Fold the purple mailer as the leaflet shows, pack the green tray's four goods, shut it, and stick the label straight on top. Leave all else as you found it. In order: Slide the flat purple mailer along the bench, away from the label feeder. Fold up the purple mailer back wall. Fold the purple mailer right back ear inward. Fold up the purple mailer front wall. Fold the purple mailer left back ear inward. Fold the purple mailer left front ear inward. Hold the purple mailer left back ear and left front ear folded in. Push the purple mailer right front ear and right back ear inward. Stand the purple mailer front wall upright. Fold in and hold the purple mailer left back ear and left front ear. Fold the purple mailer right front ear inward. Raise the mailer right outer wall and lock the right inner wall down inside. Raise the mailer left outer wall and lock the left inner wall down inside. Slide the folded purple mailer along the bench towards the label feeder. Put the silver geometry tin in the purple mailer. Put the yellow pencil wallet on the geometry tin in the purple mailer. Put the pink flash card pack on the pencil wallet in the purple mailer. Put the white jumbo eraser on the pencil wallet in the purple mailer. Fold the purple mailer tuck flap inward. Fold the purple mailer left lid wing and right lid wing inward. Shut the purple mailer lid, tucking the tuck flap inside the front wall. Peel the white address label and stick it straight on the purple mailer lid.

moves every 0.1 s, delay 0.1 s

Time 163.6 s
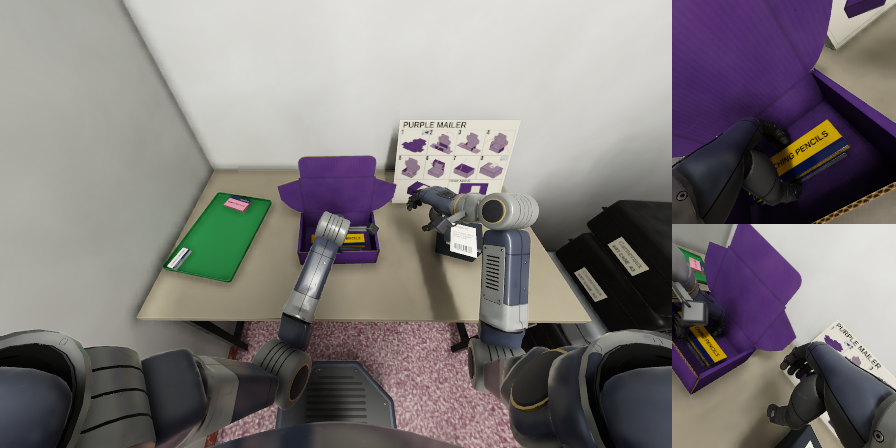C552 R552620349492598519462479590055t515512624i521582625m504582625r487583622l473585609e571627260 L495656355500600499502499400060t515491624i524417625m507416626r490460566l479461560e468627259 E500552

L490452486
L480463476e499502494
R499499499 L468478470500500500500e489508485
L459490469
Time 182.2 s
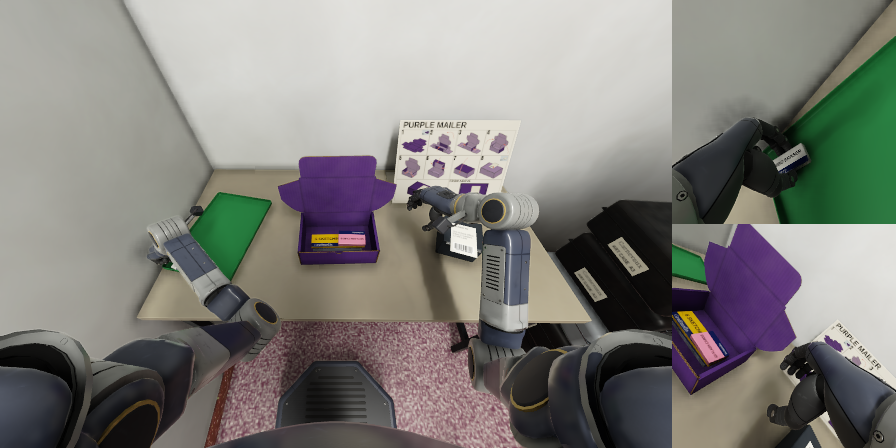C552 R552620349492598519462479590055t515512624i521582625m504582625r487583622l473585609e571627260 L370660339500600500595500469027t515474625i524432626m507431625r490460565l479461558e451625277 E500552

Lt501492498r500500497l501499497
Lm500504499r500500497
Lr500500497l500500498
L500499499r500500497l500500498
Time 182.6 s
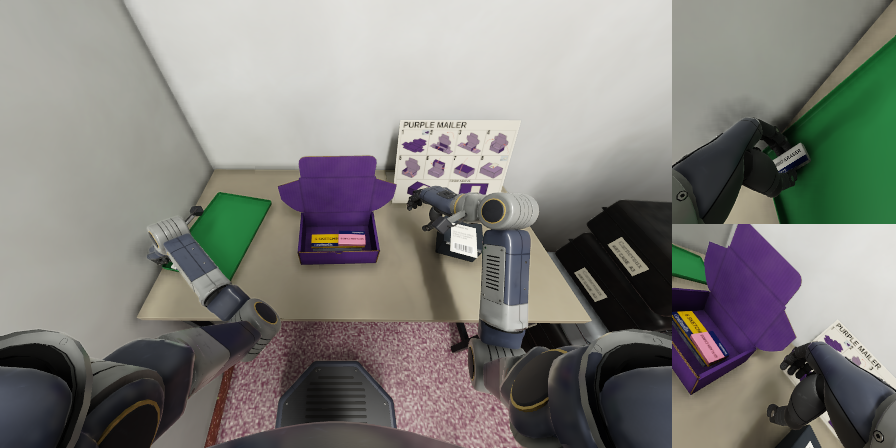C552 R552620349492598519462479590055t515512624i521582625m504582625r487583622l473585609e571627260 L370660339500600500595500469027t515473624i523432626m506431625r490460561l479460555e451625277 E500552

L500494499
L501486499
L505470500500501500500r499499499l500499499
L512458500500503500500
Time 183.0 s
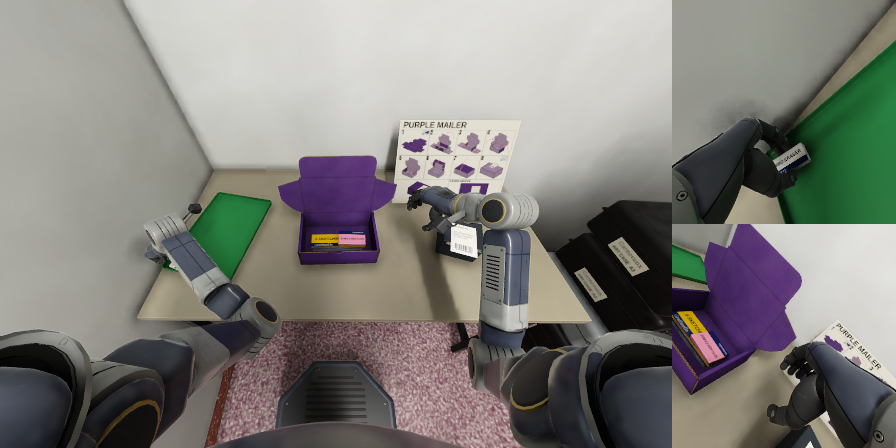C552 R552620349492598519462479590055t515512624i521582625m504582625r487583622l473585609e572627260 L371654338500600500595500468027t515473624i523432626m507431625r490460559l479460553e451624278 E500552

L529464499500507500500e512498500
L544479498500511500500r500499499l500500499
L552489498500512500500
L553492498500513500500
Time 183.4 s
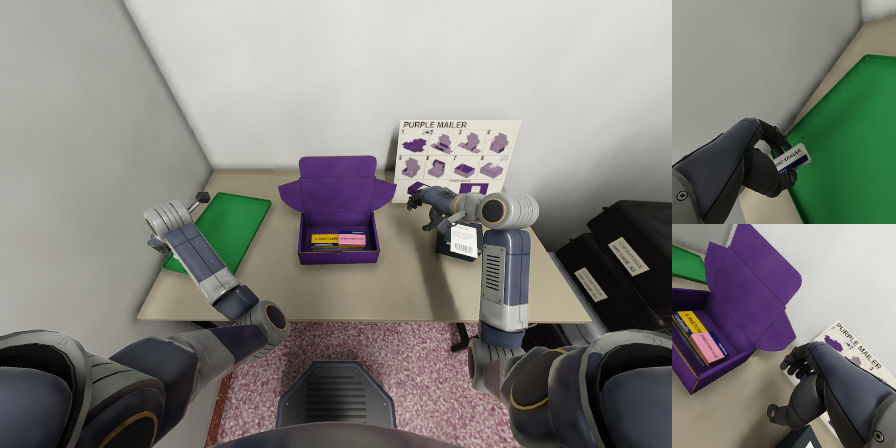C552 R552620349492598519462479590055t515512624i521582625m504582625r487583622l473585609e571627260 L387643338499600500589501455027t515473624i524432626m507431625r490459558l478459552e456626272 E500552

L553493499500513499500
L553494499499513499500
L554494499499513499500
L554493499500513499500
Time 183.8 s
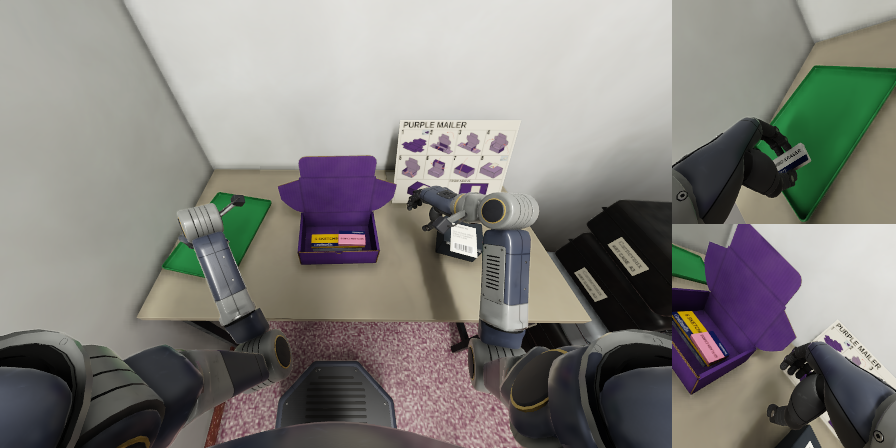C552 R552620349492598519462479590055t515512624i521582625m504582625r487583622l473585609e571627260 L411640338500600500579500439027t515473624i524432626m507431625r490459558l478459552e458629261 E500552

L554493498500513499500
L553494498500512500500e504502487
L553494499500512500500
L553493499500511499500
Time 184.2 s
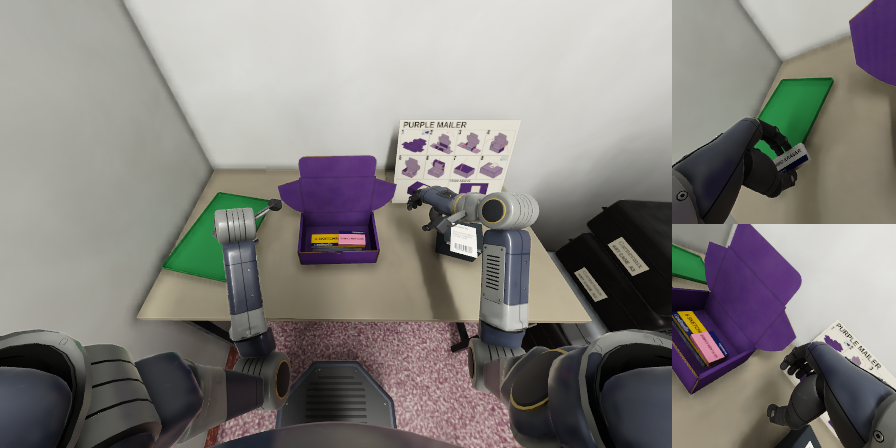C552 R552620349492598519462479590055t515512624i521582625m504582625r487583622l473585609e571627260 L434637338499600501566501425027t515473624i524432626m507431625r490459558l478459552e459631254 E500552

L553495500499509499500
L553497501500506500500
L553499501
L553500502
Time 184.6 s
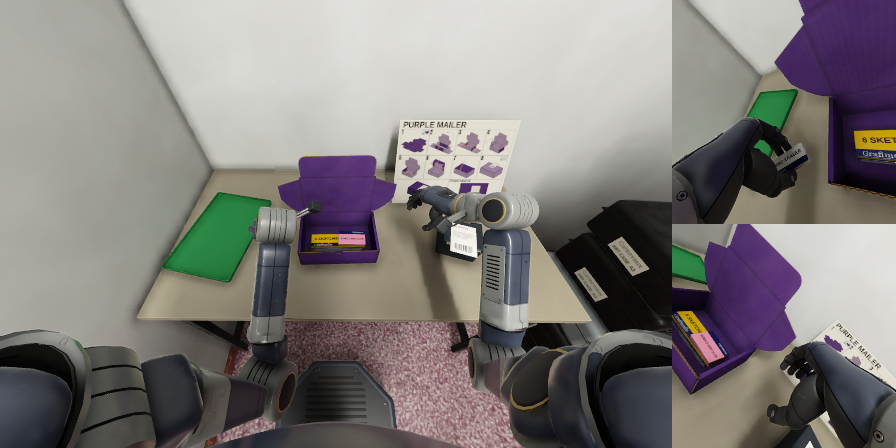C552 R552620349492598519462479590055t515512624i521582625m504582625r487583622l473585609e571627260 L458635338499600500559501419027t515473624i524432626m507431625r490459558l478459552e463630254 E500552

L553501505
L550502509t500493499r500499499e525488508
L541507521
L530514532500500499500
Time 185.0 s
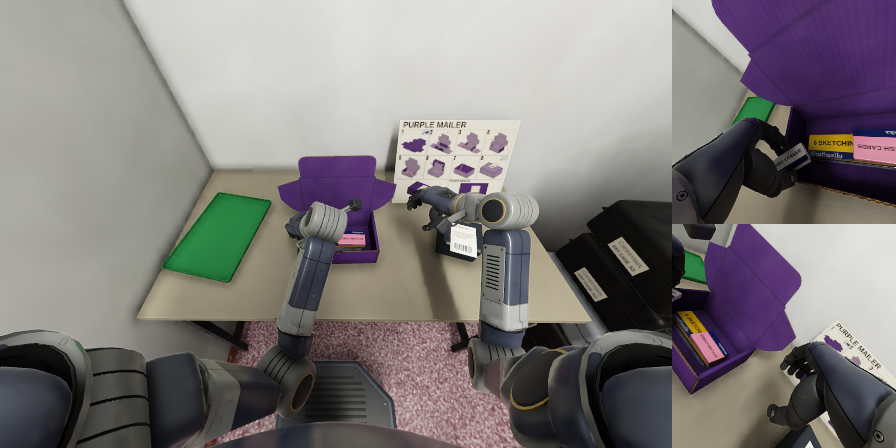C552 R552620349492598519462479590055t515512624i521582625m504582625r487583622l473585609e571627260 L479637344499600500559501419027t515474625i523432626m507431625r490458557l478459552e472625258 E500552

L516528532
L505539524
L499533512
L497519503
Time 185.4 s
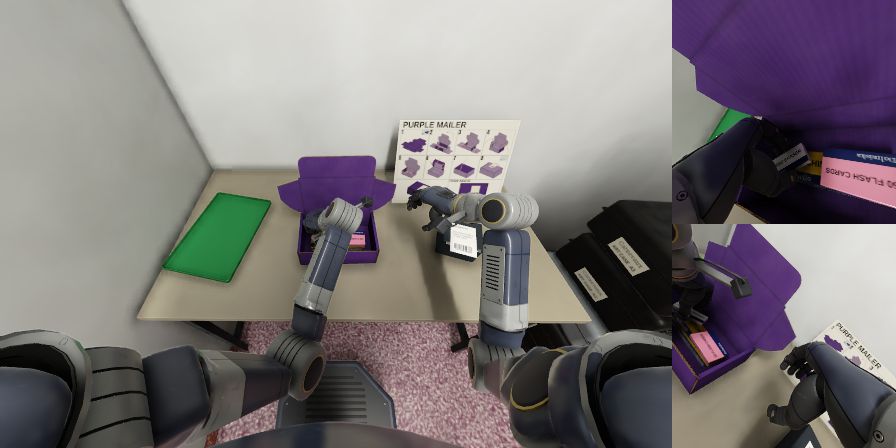C552 R552620349492598519462479590055t515512624i521582625m504582625r487583622l473585609e571627260 L484651354500600500559500419027t515474625i523432626m507431625r490458557l478459552e474623261 E500552

L497509499
L498504499t500494499i500503499m500502499
Lt500498500i500501500m500501500
Lt500501500i500499500m500499500
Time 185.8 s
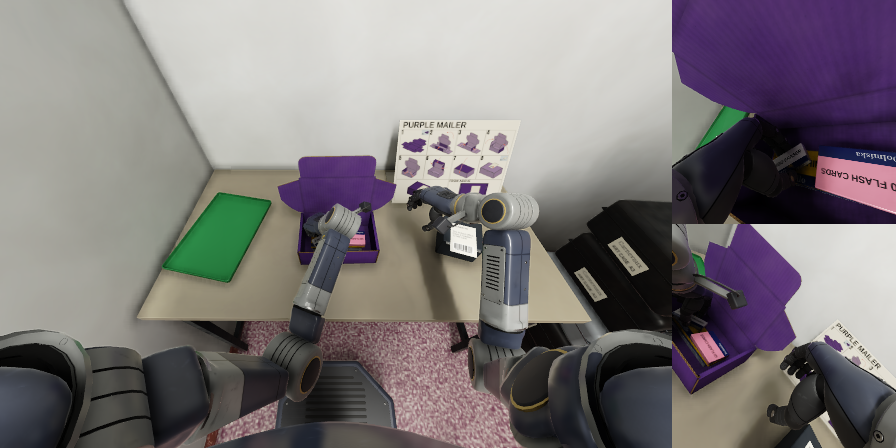C552 R552620349492598519462479590055t515512624i521582625m504582625r487583622l473585609e571627260 L484653355500600500559500419028t514474625i524432626m507431625r490458557l478459552e473624261 E500552

L499500499t500502500i500498500m500498500
Lt500503500i500496500m500497500
Lt500504500i500495500m500496500
Lt501505500r500501504l500501503
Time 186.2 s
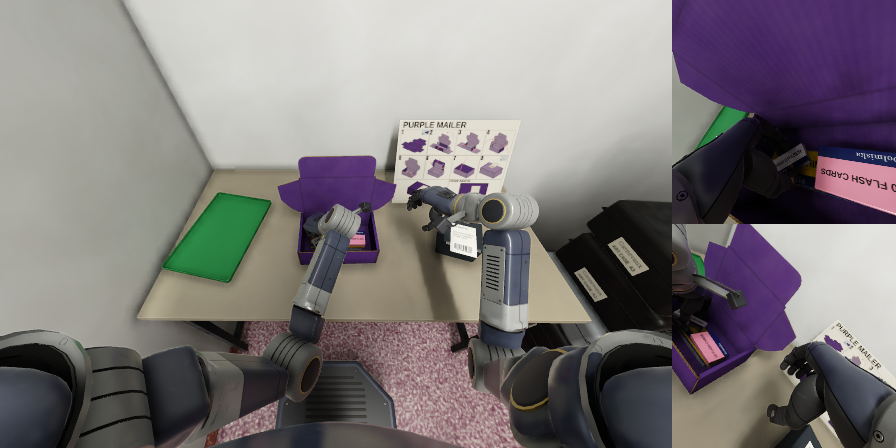C552 R552620349492598519462479590055t515512624i521582625m504582625r487583622l473585609e571627260 L484653355500600500559500419035t514477625i524428626m507428625r490458557l478459552e473624261 E500552

hold
hold
Lr500500502l501502503
Lt500500499r500500502l501502503
Lr500500502
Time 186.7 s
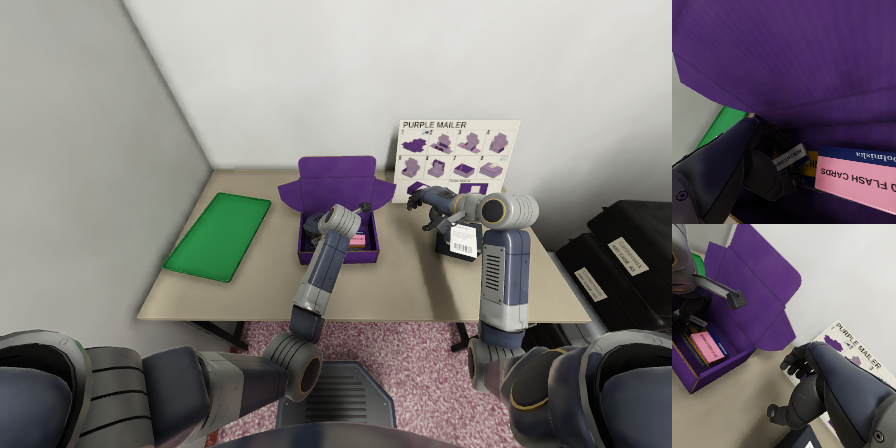C552 R552620349492598519462479590055t515512624i521582625m504582625r487583622l473585609e571627260 L484654355500600500559500419040t515481625i524426626m507426625r490459562l478461556e473624261 E500552

Lr500500502l501500502
Lr500500502
Lr500500502l500499501
Ll500499501
Lr500501501
L498499499r500501501
hold
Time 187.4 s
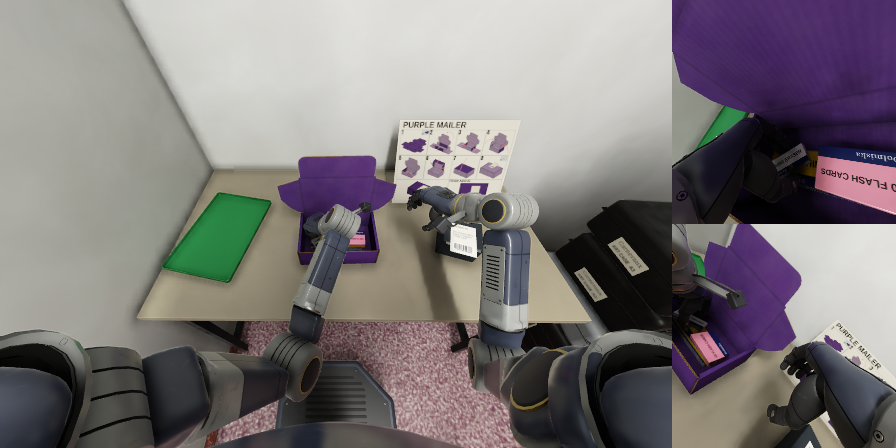C552 R552620349492598519462479590055t515512624i521582625m504582625r487583622l473585609e571627260 L484653355500600500559500419040t515481624i524426626m507426625r490460566l479461559e473624261 E500552

hold
hold
L498477496
L497457492500501500500t500501500i500499499m500498500
L495460489501508500500
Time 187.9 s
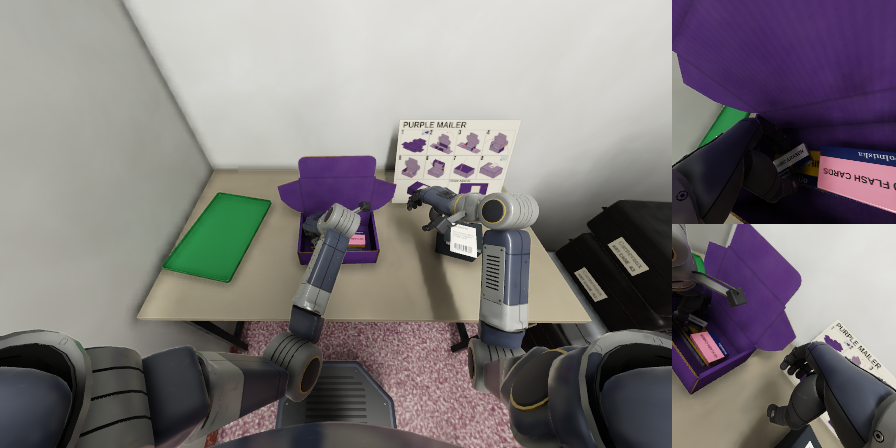C552 R552620349492598519462479590055t515512624i521582625m504582625r487583622l473585609e571627260 L483647354500600500559500419040t515481624i524426626m507426625r490460566l479461559e474623262 E500552

L492476487501515500500t500503500i500497500m500497500
L491488488502518500500
L491494491502519499500t500504500i500496500m500497500
L492497493502519499500
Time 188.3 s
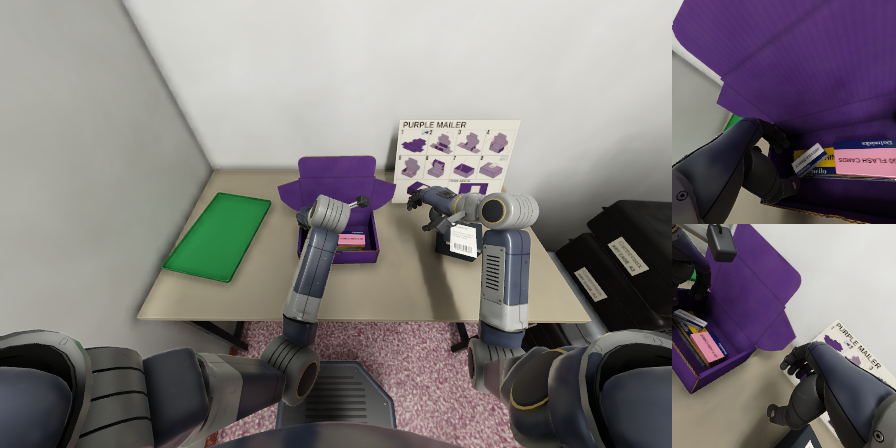C552 R552620349492598519462479590055t515512624i521582625m504582625r487583622l473585609e571627260 L480637349501600503540502408046t515483624i524423625m507423625r490460566l479461559e469627258 E500552

L492498494502519500500t500504500i500497500m500497500
L492498493502519500500
L492498493502519499500t500503500i500497500m500497500
L491499493502518499500e489505492
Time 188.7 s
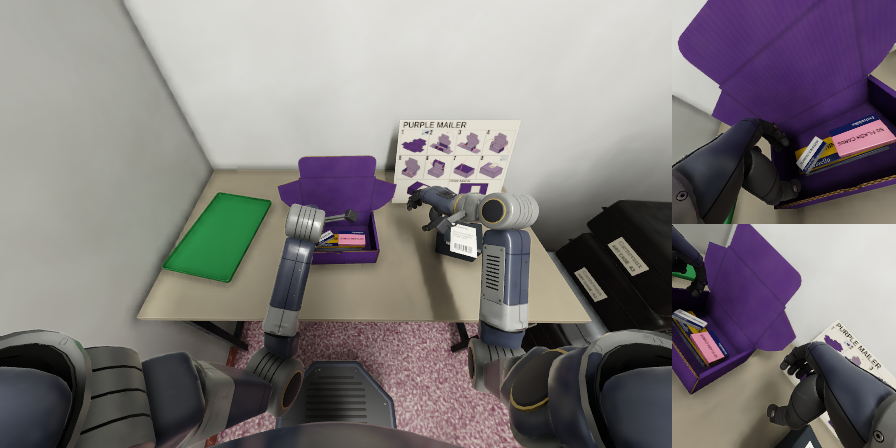C552 R552620349492598519462479590055t515512624i521582625m504582625r487583622l473585609e571627260 L477637347502600505512505401053t515487624i524419625m507419625r490460566l479461559e462630254 E500552

L491499493503518499500t500503500i500497500m500496500
L493498493503519499500
R497498499501501500500t500496500i500504500m500504500r500503500l500504500 L492498494502519499500t500503500i500497500m500497500
R488492502506504501500t500488500i500512500m500512500r500511500l500508499 L492499494502519500500t500503500i500497500
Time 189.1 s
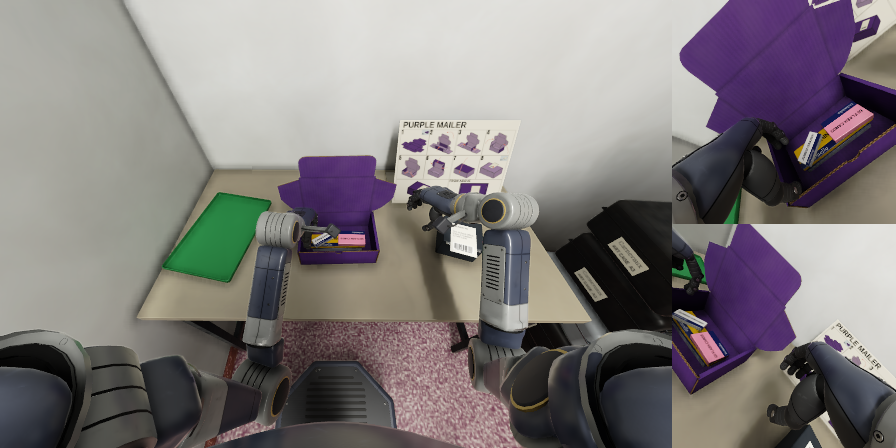C552 R552620349492598519462479590055t515512624i521582625m504582625r487583622l473585609e571627260 L474636344505600508484509402059t515490624i524416625m507415625r490460566l479461559e457632252 E500552

R477485504511507502500t500480500i500519500m500520500r500516499l500513496 L492499493502519500500t500503500i500497500m500497500
R472482505514509502500t501481499i500519499m501519500r500517500l500512495 L492498493502519499500t500503500i500497500
R470481505515509502500l500509496 L492498493502519499500t500503500i500497500m500497500
R471482505515509502500m500505500r500507500l499507496 L492498493502519499500t500503500i500497500m499497500
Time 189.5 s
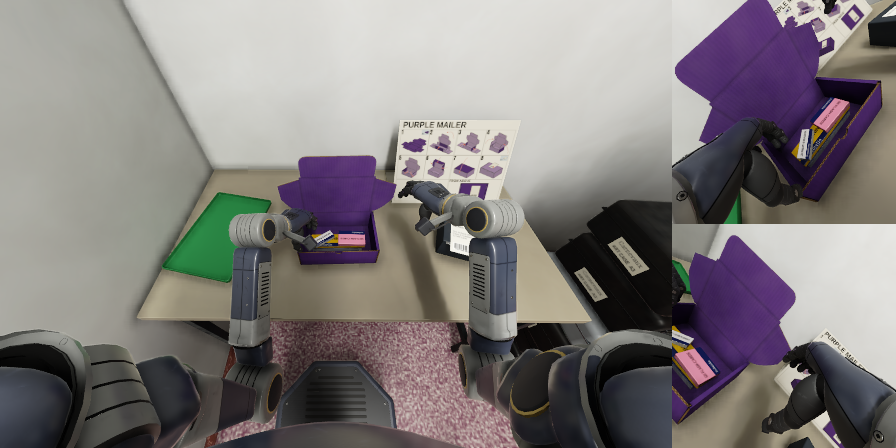C552 R542614352492593536472463589096t515491624i522604625m504604626r487602622l473600605e564630256 L471635342508599509457512411066t515494624i524412625m507412625r490460566l479461559e455632253 E500552

R472482506514509502500 L492499494502519499500t500503500i500497500m499497500
R472482506514509503500t500499500 L492499494502519500500t500503500m500497500
R471482506515509503500 L491499493502519500500t500503500i500497500m500497500
R471482505515509502500 L490500493502519499500t500503500m500497500
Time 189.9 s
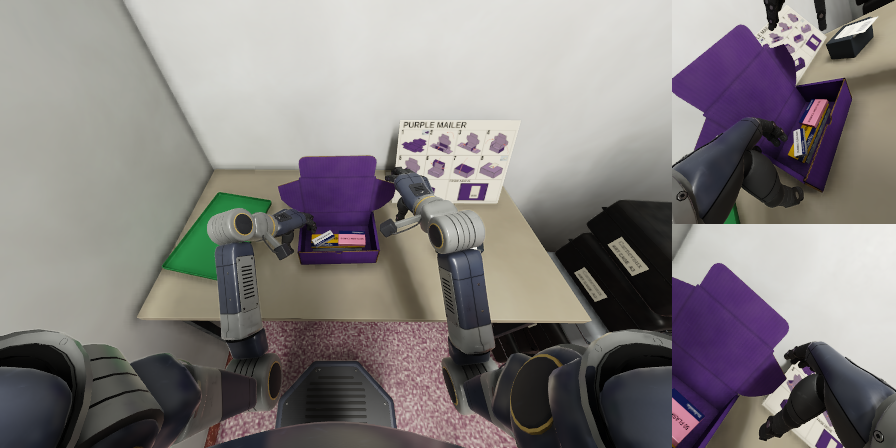C552 R530606355495583556486444582096t515488623i522606624m504606626r487606622l472602603e557632254 L468635339511599510433515427073t515497624i524409625m506409625r490460566l479461559e454631257 E500552

R472483506515509501500 L486502494502518499500t500503500i500497500m500497500
R472483506515509502500 L477509495502515500500
R471483508514509502500 L470516496501511500500
R468486513513508502500 L479518497
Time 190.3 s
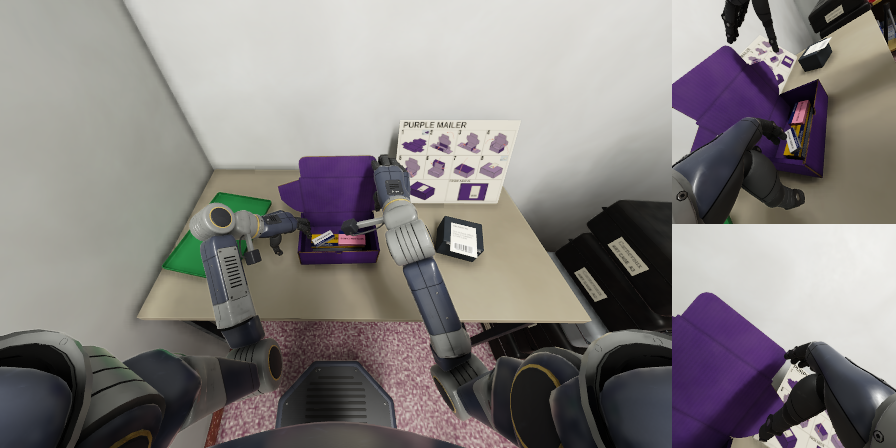C552 R518598359501569573498427569096t515488623i522606624m504606626r487606622l472602603e554632257 L460638337514599509417517446080t515500624i524406625m506406625r490460566l479461559e453630261 E500552

R465491519511507502500e496491536 L492516498
R464498525507504501500e495487541 L496516496
R468503527 L494516495
R481504518 L495514495
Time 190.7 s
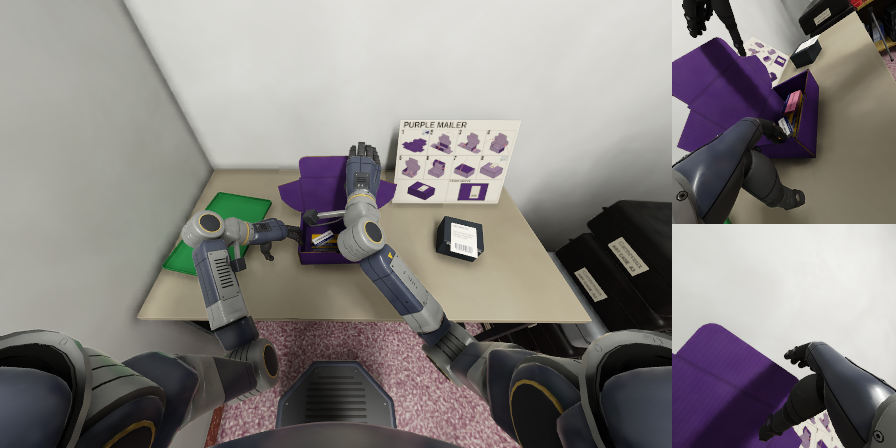C552 R502595369507559581505419559096t515488623i522606624m504606626r487606622l472602603e552627273 L456644337516598510416519449082t515501624i524405625m506403624r490460566l479461559e451631258 E500552

L497512497498500502500m500505502
Li500504501
Li499505501m500509503
Li499506501m499510503
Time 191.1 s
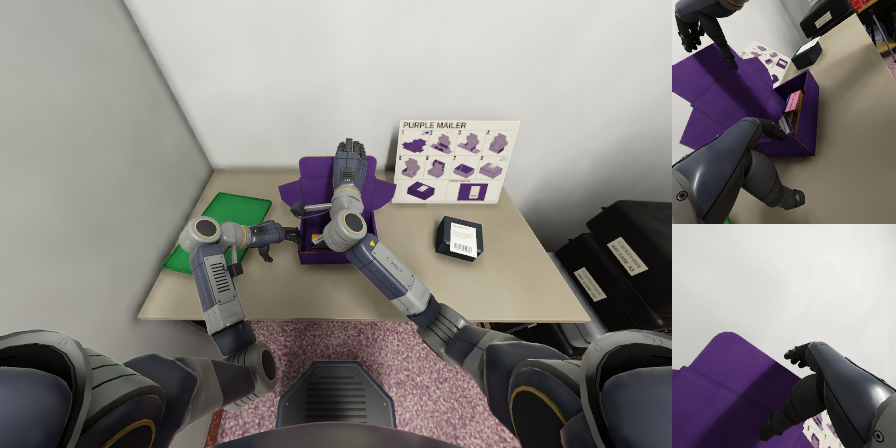C552 R499596372507559581505419559096t515488623i522606624m504606626r487606622l472602603e551626276 L455645337518598512417521449085t515501624i524402625m507400624r490460566l479461559e451632258 E500552

Li499507501m499511503
R500500501 Lm499512503
Li500506501m500512503
R500500501 Li500506501m500513503
